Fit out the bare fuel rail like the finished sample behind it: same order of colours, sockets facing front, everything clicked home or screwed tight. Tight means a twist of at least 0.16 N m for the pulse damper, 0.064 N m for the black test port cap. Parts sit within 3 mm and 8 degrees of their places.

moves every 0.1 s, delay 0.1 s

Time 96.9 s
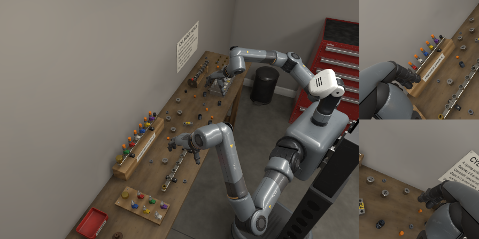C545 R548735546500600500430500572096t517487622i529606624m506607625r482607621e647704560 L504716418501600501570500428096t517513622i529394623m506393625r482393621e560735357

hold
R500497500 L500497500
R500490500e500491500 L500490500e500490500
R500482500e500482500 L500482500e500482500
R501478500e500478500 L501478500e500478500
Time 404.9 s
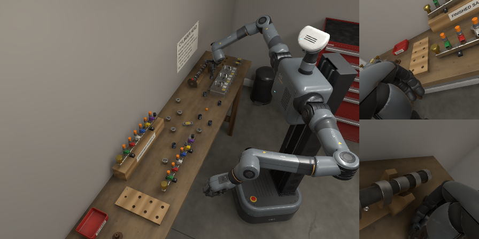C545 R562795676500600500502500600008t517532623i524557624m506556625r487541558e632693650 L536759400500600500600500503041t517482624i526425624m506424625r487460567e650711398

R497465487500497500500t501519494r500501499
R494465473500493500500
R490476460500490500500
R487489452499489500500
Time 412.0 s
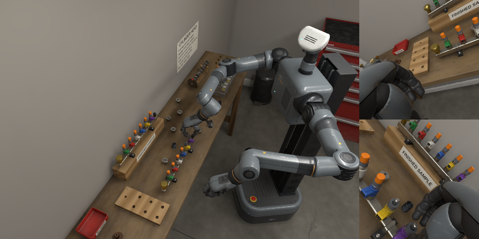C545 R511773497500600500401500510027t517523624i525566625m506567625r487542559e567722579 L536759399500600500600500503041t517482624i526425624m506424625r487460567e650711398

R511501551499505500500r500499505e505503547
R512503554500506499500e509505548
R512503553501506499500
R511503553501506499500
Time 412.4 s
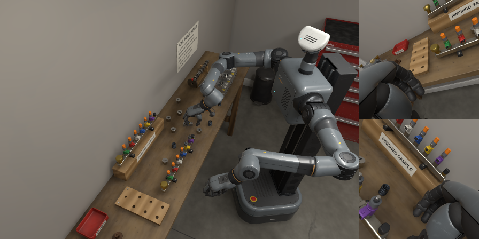C545 R516772518499600499402499518033t517522624i526571625m506571625r487540566e570723598 L536759400500600500600500503041t517482624i526425624m506424625r487460567e650711398

R511503553500506499500
R512503554500506499500
R512503554500506499500
R511502553500506499500
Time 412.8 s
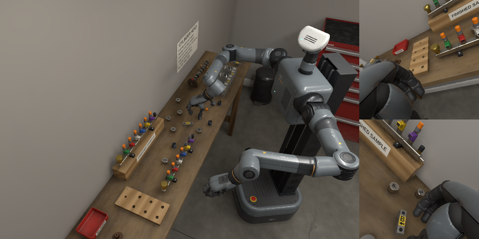C545 R522773543499600500404499527033t517522624i526571625m506572625r487540566e580720623 L536759400500600500600500503041t517482624i526425624m506424625r487460567e650711398

R511502553500506499500
R512503553500506500500
R512503553500506500500
R511502553500506499500
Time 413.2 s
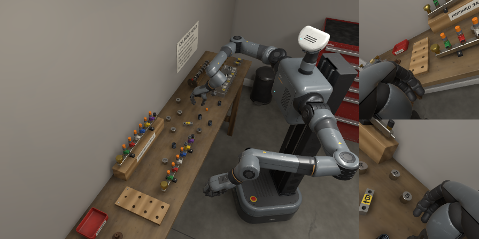C545 R527774563499600499406499535033t517522624i526571625m506572625r487540566e591716635 L536759400500600500600500503041t517482624i526425624m506424625r487460567e650711398

R511502553500506499500
R511503554500506500500
R512503553500506500500
R512502553500506499500
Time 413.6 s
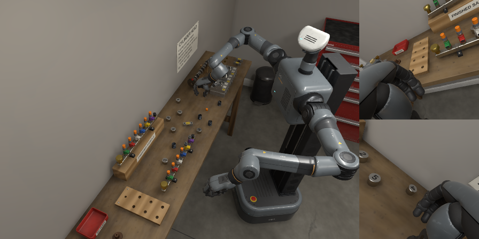C545 R533775590499600499410499544033t517522624i526571625m506572625r487540566e613704648 L536759400500600500600500503041t517482624i526425624m506424625r487460567e650711398

R511502553500506499500
R512502554500506500500
R513503553500506500500
R515503552500507500500
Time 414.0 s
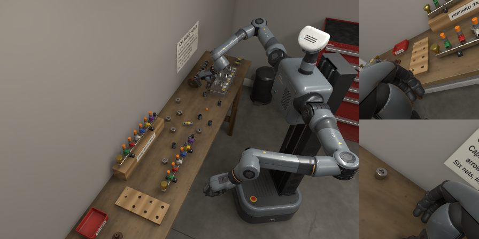C545 R538776610499600500414500550033t517522624i526571625m506572625r487540566e625695650 L536759400500600500600500503041t517482624i526425624m506424625r487460567e650711398

R517502552500507500500
R519503551500506500500
R520503551500506500500
R521503550500506500500
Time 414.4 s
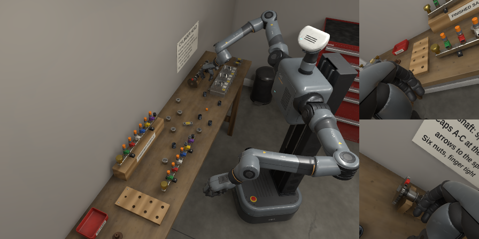C545 R546777632499600500419500558033t517522624i526571625m506572625r487540566e637683647 L536759400500600500600500503041t517482624i526425624m506424625r487460567e650711398

R521504550500506500500
R520504550501506500500
R520504550500506500500
R521504550500506500500
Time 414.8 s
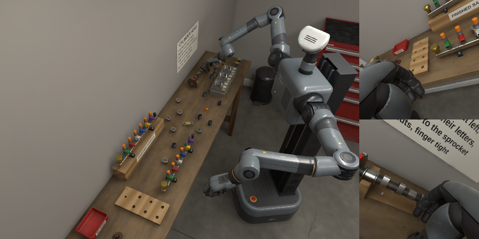C545 R556779654499600500424500565033t517522624i526571625m506572625r487540566e644675643 L536759400500600500600500503041t517482624i526425624m506424625r487460567e650711398

R521503550500506500500e507497498
R521503550500506500500
R521505550500506500500
R521510549501506500500
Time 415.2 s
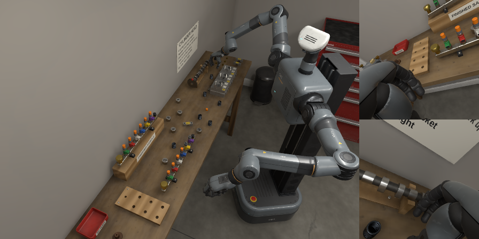C545 R565780675499600499430500572033t517522624i526571625m506572625r487540566e646673642 L536759400500600500600500503041t517482624i526425624m506424625r487460567e650711398

R518516544501505500500
R512522531500504500500
R507523518
R503514507
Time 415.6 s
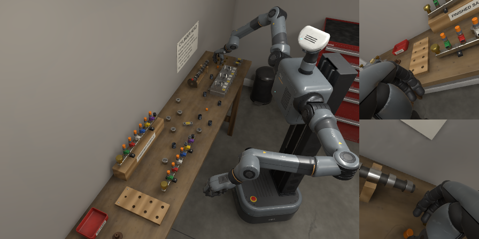C545 R573788694500600499436500577033t517522624i526571625m506572625r487540566e644679646 L536759400500600500600500503041t517482624i526425624m506424625r487460567e650711398

hold
hold
R501499500
hold
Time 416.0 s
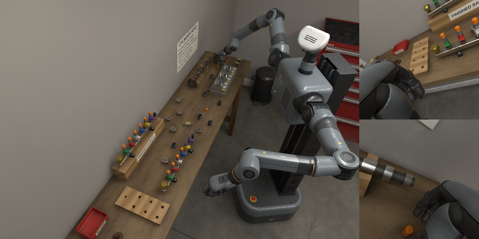C545 R574790695499600500436500577033t517522624i526571625m506572625r487540566e643680646 L536759400500600500600500503041t517482624i526425624m506424625r487460567e650711398

hold
R498501497500500499500
R497502495501500499500
R497502496
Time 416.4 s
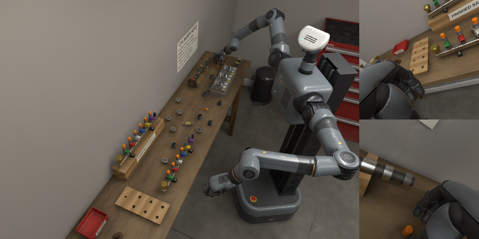C545 R574791694500600500436500577033t517522624i526571625m506572625r487540566e643680646 L536759400500600500600500503041t517482624i526425624m506424625r487460567e650711398

hold
hold
hold
R501506499t500506500i500496500m500494500
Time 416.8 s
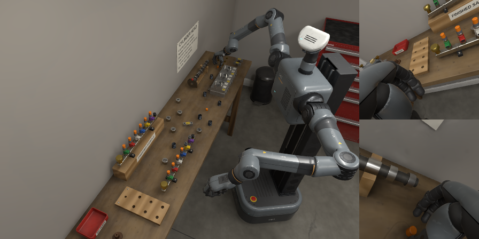C545 R573791693500600500436500577033t517522624i526571625m506572625r487540566e642680646 L536759400500600500600500503041t517482624i526425624m506424625r487460567e650711398

R501511498499500500500
R500511499t500506500i500495500m500494500
R500508501t500505500i500495500m500494500
Rt500505500i500495500m500494500
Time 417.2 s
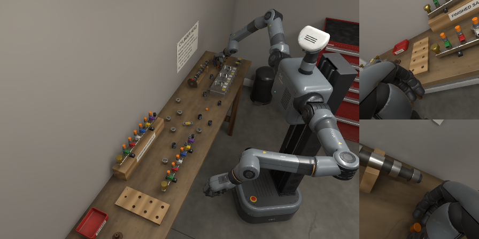C545 R573795693500600500436501577021t517528624i525566625m506565625r487540566e640682647 L536759400500600500600500503041t517482624i526425624m506424625r487460567e650711398

Rt500505500i500495500m500494500
Rt500506499i500495500m500494499
Rt500506500i500495500m500494500
Rt500501500i500495500m500499500
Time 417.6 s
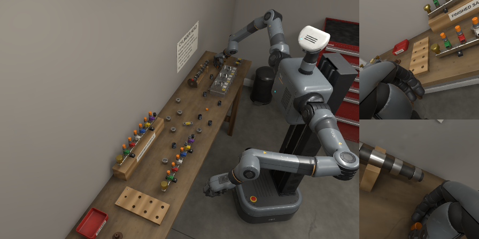C545 R573795693500600499436501577011t517532624i525561625m506558625r487540566e640682647 L536759400500600500600500503041t517482624i526425624m506424625r487460567e650711398

Ri500495500
Rt500504499i500499500m500498499
Rt500510497i500498499m500494498
Rt501516496i500496498m500492497r500500497
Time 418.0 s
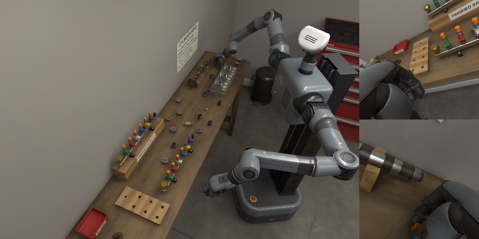C545 R573795693500600500436501577008t517533624i524557625m506557625r487540566e640682647 L536759400500600500600500503041t517482624i526425624m506424625r487460567e650711398

Rt502518494i499493497m500491496
Rr500500497
R500501500r500500497
Rt501515495r500500497
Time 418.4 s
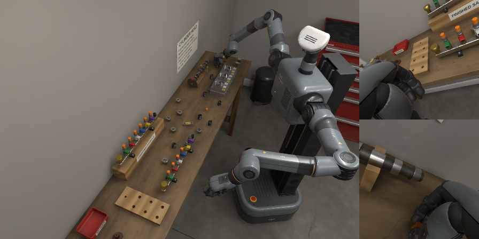C545 R573796693500600500436500577005t517535624i524557624m506557625r487540563e640682647 L536759400500600500600500503041t517482624i526425624m506424625r487460567e650711398

Rr500500497
R500498500
R499483499r500501497
R497466495
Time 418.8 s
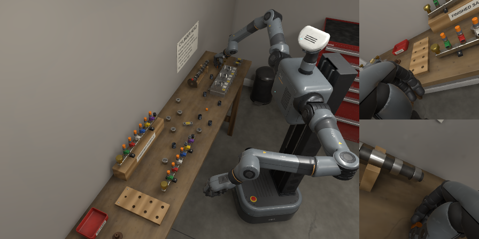C545 R573795693500600500436501577005t517535624i524557624m506557625r487540560e640682647 L536759400500600500600500503041t517482624i526425624m506424625r487460567e650711398

R493461481500498501500
R487467466500495501500r500501499
R482480456500495500500
R479491451499495499500e501495496
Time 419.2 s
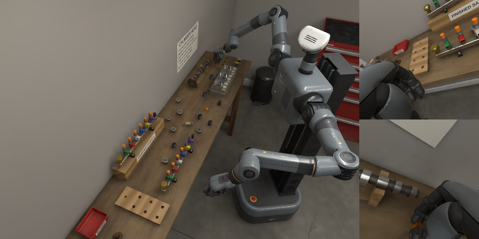C545 R570781685499600500434500575005t517535624i524557624m506557625r487541557e646674642 L536759400500600500600500503041t517482624i526425624m506424625r487460567e650711398

R478496449499495499500e500501500
R478496449500494500500e497503502
R479495449500494500500e495505504
R479495448499495500500
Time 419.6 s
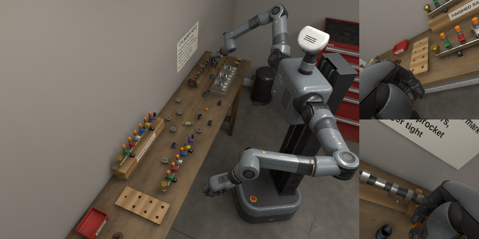C545 R560778664500600500428500569005t517535624i524557624m506557625r487542557e645673641 L536759400500600500600500503041t517482624i526425624m506424625r487460567e650711398

R479496448499495500500
R479497449500494500500
R479496449500494500500
R479496449500495500500
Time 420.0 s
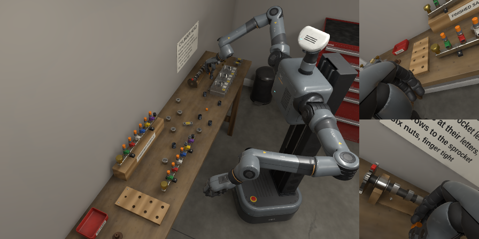C545 R551776642500600500423500563005t517535624i524557624m506557625r487542557e641677645 L536759400500600500600500503041t517482624i526425624m506424625r487460567e650711398

R480495448500495500500
R482496447500494500500
R484496447500494500500
R486496447500494500500
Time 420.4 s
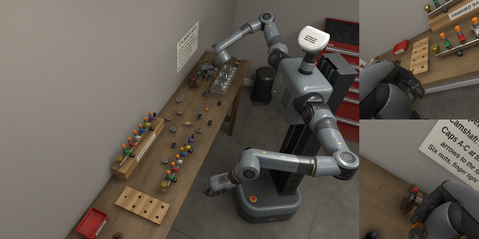C545 R542774619500600500418500557005t517535624i524557624m506557625r487542557e631689649 L536759400500600500600500503041t517482624i526425624m506424625r487460567e650711398

R487495446500494500500
R488496446500495500500e461534493
R488496446500495500500e458530487
R488495446500494500500
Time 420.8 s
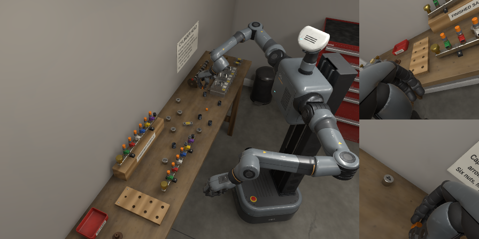C545 R535772597500600500414500551005t517535624i524557624m506557625r487542557e615704649 L536759400500600500600500503041t517482624i526425624m506424625r487460567e650711398

R489496445500494500500
R489496446500495500500
R489495446500495500500
R488495446500494501500
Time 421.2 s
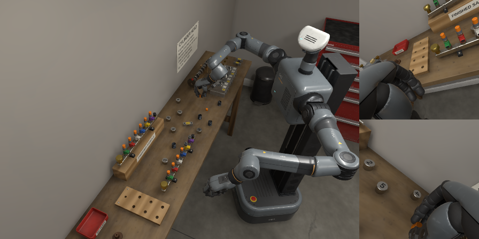C545 R529770570501600499410501543005t517535624i524557624m506557625r487542557e593717636 L536759400500600500600500503041t517482624i526425624m506424625r487460567e650711398

R488496446500494501500
R489496446500495501500
R489496446500495500500
R489495446500494500500
